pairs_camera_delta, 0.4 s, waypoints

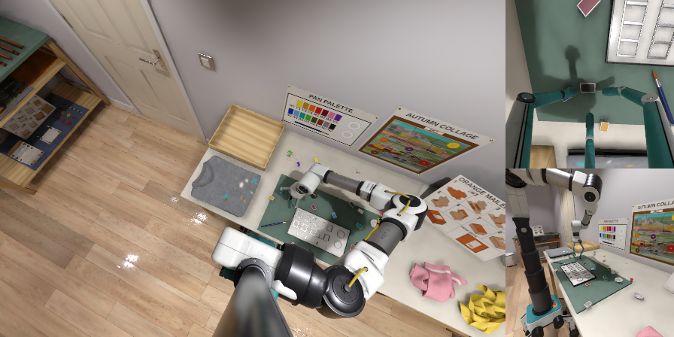R 204 157 1215, -13 32 94, -78 55 -29, 51, tips 0 -32 200, 28 16 199, -28 16 200. Base. Camera 2040, 0 -36 -93

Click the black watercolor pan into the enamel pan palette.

position x=+2 y=+2 z=+16 rotation rx=+0.2 ry=+0.1 rz=-0.3 grip=+1 thumb thumb_x=+0 thumb_y=+1 thumb_z=+0 index index_x=-1 index_y=+0 index_z=+0 middle middle_x=+1 middle_y=+0 middle_z=+0 | base forward=+0 left=+0 turn_left=+0.0
